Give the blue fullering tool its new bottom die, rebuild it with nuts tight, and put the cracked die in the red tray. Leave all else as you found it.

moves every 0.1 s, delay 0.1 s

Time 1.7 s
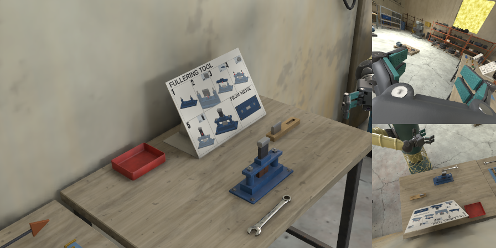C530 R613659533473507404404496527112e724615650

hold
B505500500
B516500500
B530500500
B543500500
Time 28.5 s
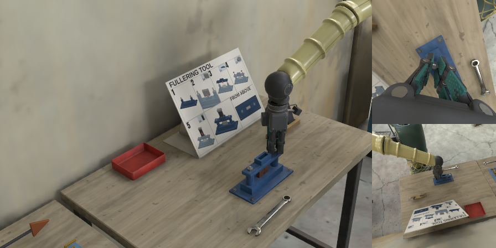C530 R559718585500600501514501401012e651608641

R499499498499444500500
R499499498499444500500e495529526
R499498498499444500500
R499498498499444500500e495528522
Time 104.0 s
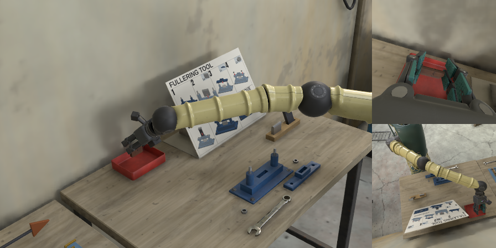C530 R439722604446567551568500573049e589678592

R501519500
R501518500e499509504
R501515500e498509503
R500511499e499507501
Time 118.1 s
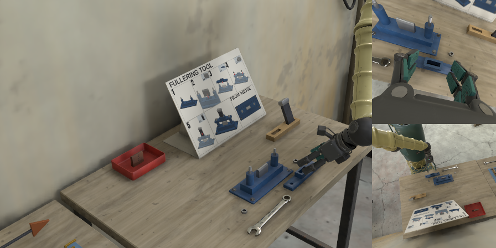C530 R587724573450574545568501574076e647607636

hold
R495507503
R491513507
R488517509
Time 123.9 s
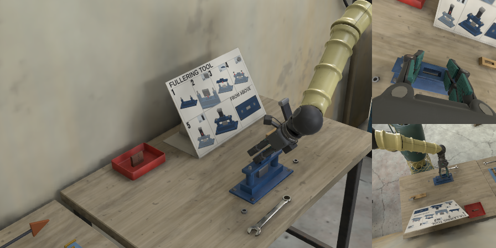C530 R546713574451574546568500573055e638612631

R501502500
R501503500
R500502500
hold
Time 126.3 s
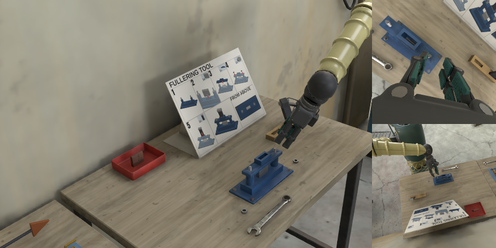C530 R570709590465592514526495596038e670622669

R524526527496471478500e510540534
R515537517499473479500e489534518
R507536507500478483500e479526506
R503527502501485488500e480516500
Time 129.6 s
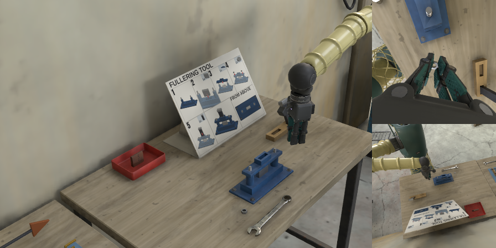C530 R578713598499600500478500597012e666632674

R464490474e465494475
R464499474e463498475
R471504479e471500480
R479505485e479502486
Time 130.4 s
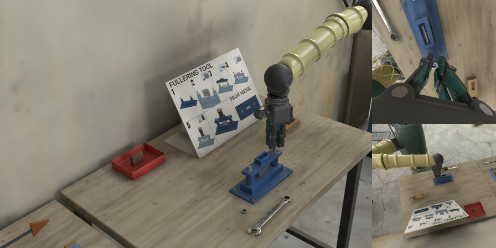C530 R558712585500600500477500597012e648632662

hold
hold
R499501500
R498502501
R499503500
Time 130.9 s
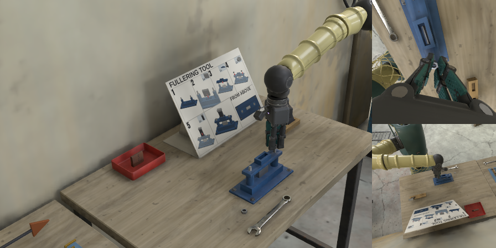C530 R558713585500600500477500597012e647632662

R501502498
R502501499
R501501501
hold
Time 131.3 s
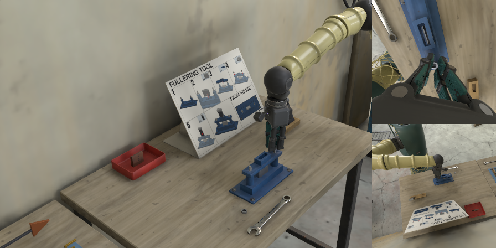C530 R558714585500600500477500597012e648632662

R498501499
R499501498
R502501499
R502501501
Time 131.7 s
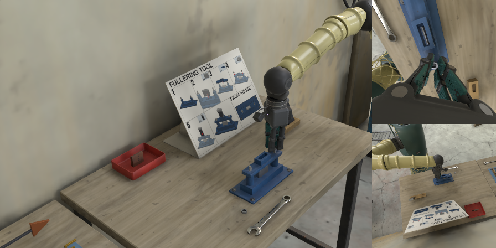C530 R558714585500600500477500597012e647632662

R499502501
R497503500
R499503499
R499504499
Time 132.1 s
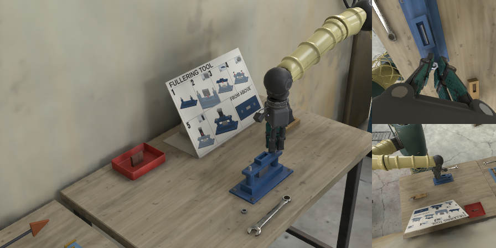C530 R559715585501600500477500597012e647633662

R499505499
R499504499
hold
hold
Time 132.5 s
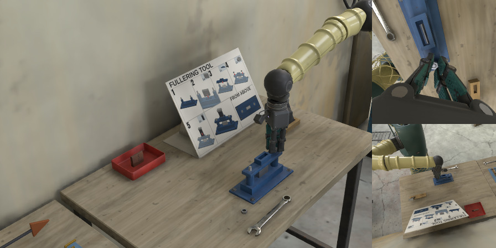C530 R559716585501600500477500597012e647633662

R498502499500522501500e501493496
R498502499500545501500
R498502499500554501500e504477485
R498502499500555501500
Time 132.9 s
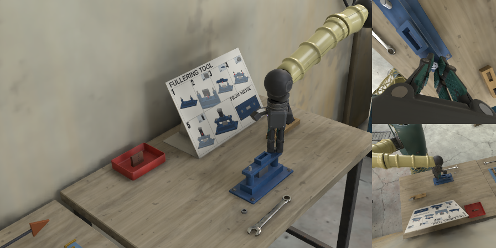C530 R559716585500600500528500596012e648627659

R498502499500556501500e505476481
R498502499501555500500
R498502499500555500500e504475477
R498502499500555501500
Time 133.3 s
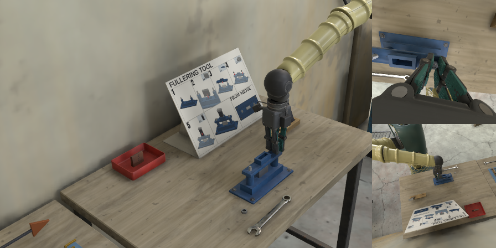C530 R559716585501600500589500545012e650616650

R498502499501555501500e504473472
R498502499501555500500
R498502499500556500500
R498502499501556501500e504474464
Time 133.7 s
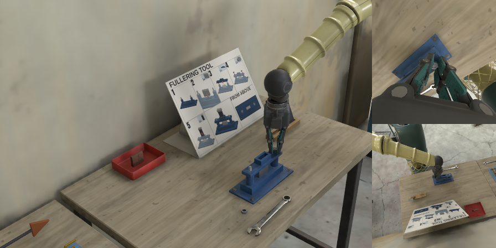C530 R559716585501600500597499475012e652608641

R498502499501555501500
R498502499500555500500
R498502499500555500500
R498502499501555500500
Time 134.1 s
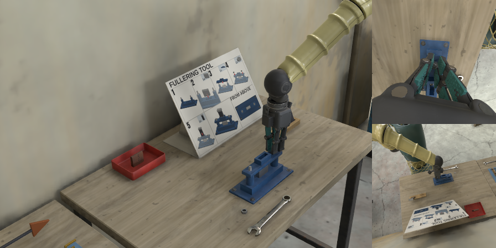C530 R559716585500600499538499408012e654595621

R498502499501555501500e501481451
R498503499501556501500
R498503500501555500500
R498503500501555500500
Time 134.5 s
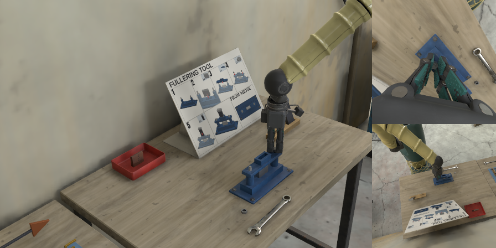C530 R559716585500600500459500409012e654587601

R498503500501555500500e498492447
R498503500501555501500
R498503500501556501500
R498503500501555500500e495501446
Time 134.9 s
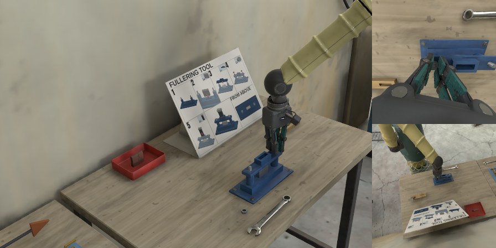C530 R559716585500600499405500468012e653585579

R498503500501552500500e496502463
R498503500501549500500e497502481
R498503500501535501500e498501493
R498503500501515501500
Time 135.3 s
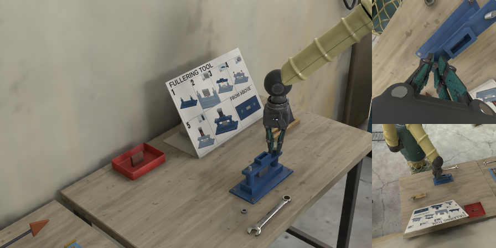C530 R559716585500600500405500530012e652585570

hold
hold
R499503500500500500514e500500504
R500503501500497500500e500500514
R500502501500483500500e502499531
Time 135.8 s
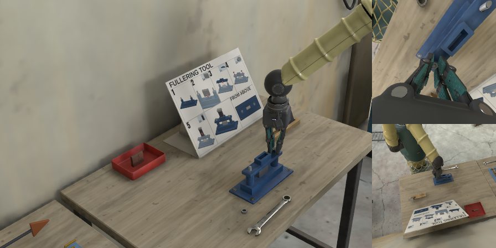C530 R559717585500600500407500536021e652585572

R500499500500469501500
R500499499500459501500e503500542
R500499499500452500500
R499499500500447499500
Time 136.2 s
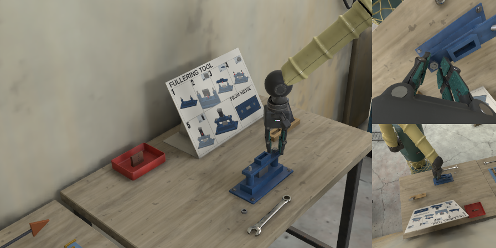C530 R559717585500600500401500487026e654585590

R500500500500446500500e500510551
R500500499500446500500
R500499500500446500500e499515550
R500499500500446500500
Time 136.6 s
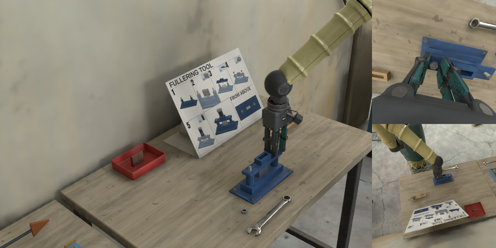C530 R559717585500600500433500425026e654589606

R500500500500446500500
R500500499500446500500e497523544
R500500499500446499500
R500500500500446499500e495526540
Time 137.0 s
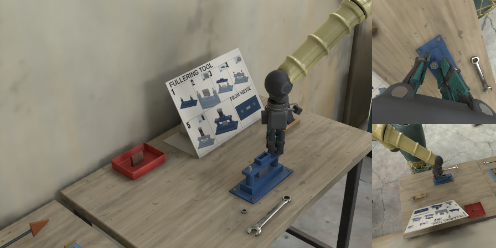C530 R559716585500600500519500402026e653600630

R500500500500446500500
R500500499500445500500e496526534
R500500499500445500500
R500500500500446500500e495528529
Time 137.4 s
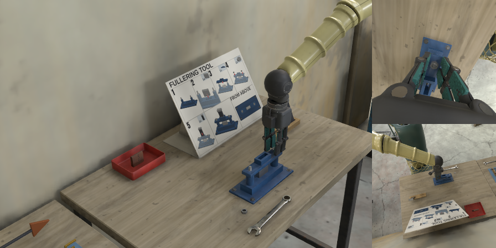C530 R559716585500600501579500438026e652608642

R500500500500446500500
R500500500500446500500e494527524
R500499499500446500500
R500500499500445500500e494526519
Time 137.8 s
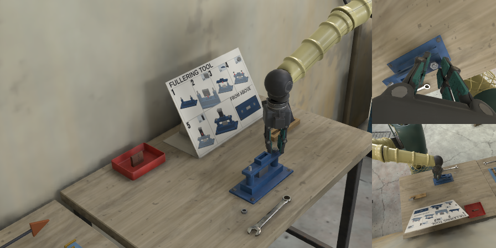C530 R559716585500600500597500525026e650622655

R500500499500446500500
R500500500500446500500e494525516
R500499500500446500500
R500500500501445500500e494523513
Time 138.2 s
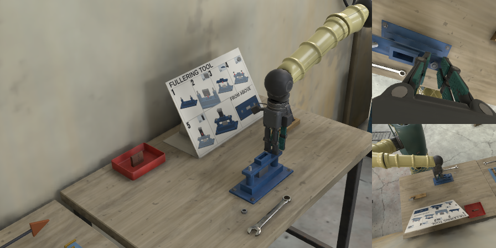C530 R559716585500600500548500588026e647632662

R500500499501445500500
R500500499500462499480
R500500500500504500500e500500500
R500500499500540500500e503487493
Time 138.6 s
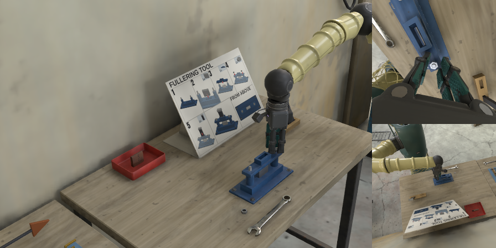C530 R559716585500600500487500599026e646638665

R500500500500553500500
R499500500500555500500e505477487
R500500500500556500500
R499500500500555500500e505476484
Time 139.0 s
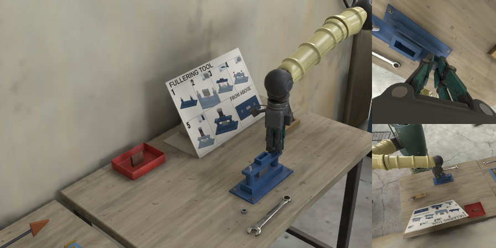C530 R559716585500600500553500585012e648631661

R499500500500554500500
R499500500500554501500e505476481
R500500499501554500500
R499500500501555500500e505474476
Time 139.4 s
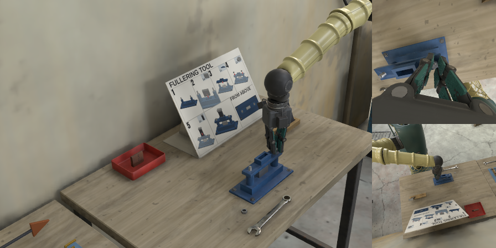C530 R559716585500600500600500509012e650617651

R499500500501555500500
R499500500500555500500e505473472
R499500500501555500500
R500500500501554500500e504474467
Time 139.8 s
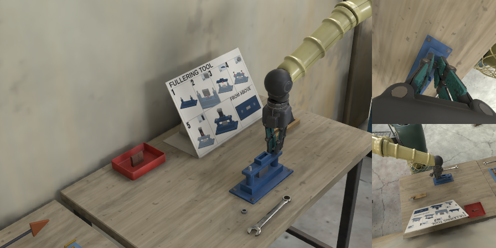C530 R559716585500600500574500433012e652606639

R500500500501554500500
R500500500501555500500
R499500500501555500500e503476458
R499501500501554500500
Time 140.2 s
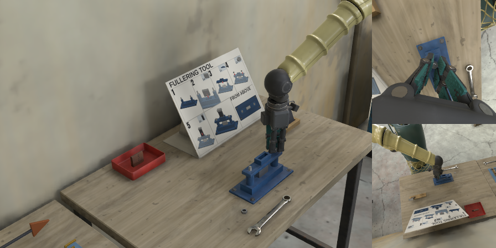C530 R559716585500600500502500400012e654596624

R500501500501554500500
R500501500501554500500e502482452
R500501500501554500500
R500501500501555500500
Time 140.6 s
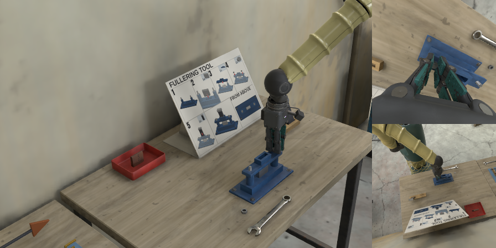C530 R559716585500600500428500430012e654588604

R500501500501555500500e499490448
R500501500501554500500
R500501501501554500500
R500501500501546500500
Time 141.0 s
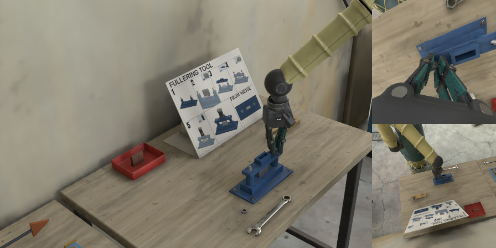C530 R559716585500600499400500505012e654584582

R499501500501525500500
R499501501501507500500
hold
hold
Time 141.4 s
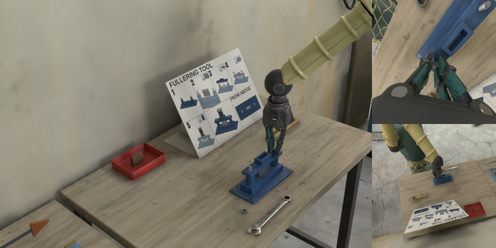C530 R559716585500600500407500537012e653584575

R500500500500500500500
hold
hold
hold
R500500500501476500514
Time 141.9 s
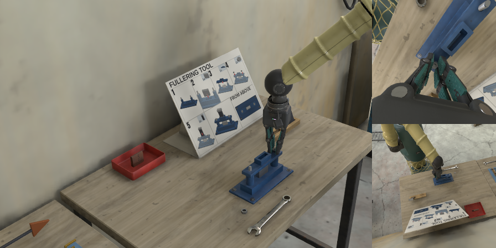C530 R559716585500600500407500537012e653584575

R500501500501453500500
R500501501500445499500e501504553
R500500500500445499500
R499499499500446500500
